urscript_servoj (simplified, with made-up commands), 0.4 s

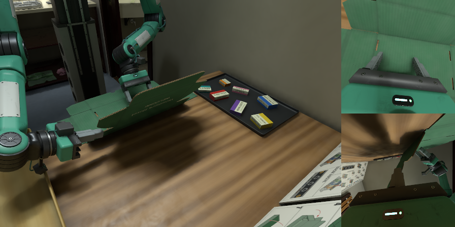R joints 26 8 5 51 74 -100 74, 597 -167 847, -10 95 -31, -99 -11 0, 0. L joints -2 18 -51 103 -26 -64 61, 439 67 778, 66 0 -75, 0 -100 0, 86. Torso joints 795. Base. Camera 1086 -279 1279, -64 48 -61, 58 81 4
right: servoj([0.4579, 0.1332, 0.0957, 0.8918, 1.2846, -1.7540, 1.2848])
right: rq_move(255)
left: servoj([-0.0321, 0.3091, -0.8905, 1.7957, -0.4552, -1.1204, 1.0703])
left: rq_move(55)
set_torso([0.795])
set_base([0.000, 0.000, 0.0000])

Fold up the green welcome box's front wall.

right: servoj([0.3067, 0.2371, 0.1094, 1.2224, 1.2553, -1.7434, 1.1122])
left: servoj([0.0309, 0.2887, -0.8496, 1.7895, -0.1920, -1.2570, 0.9353])
left: rq_move(56)
set_base([0.000, 0.000, 0.0002])
